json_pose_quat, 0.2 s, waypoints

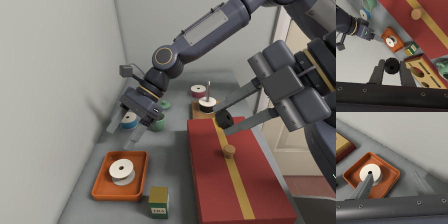R 714 43 72, 53 55 -64, 72 -70 0, 78. L 475 139 210, 74 -11 -66, -42 69 -59, 30. Base. Camera 528 408 415, 13 -80 -58, -99 -11 -6
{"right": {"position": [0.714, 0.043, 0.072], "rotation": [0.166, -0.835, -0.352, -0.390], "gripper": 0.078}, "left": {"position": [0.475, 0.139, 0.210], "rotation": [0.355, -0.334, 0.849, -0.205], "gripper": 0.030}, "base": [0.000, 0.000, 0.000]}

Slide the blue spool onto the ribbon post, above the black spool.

{"right": {"position": [0.722, -0.006, 0.071], "rotation": [0.196, -0.805, -0.416, -0.376]}, "left": {"gripper": 0.000}}
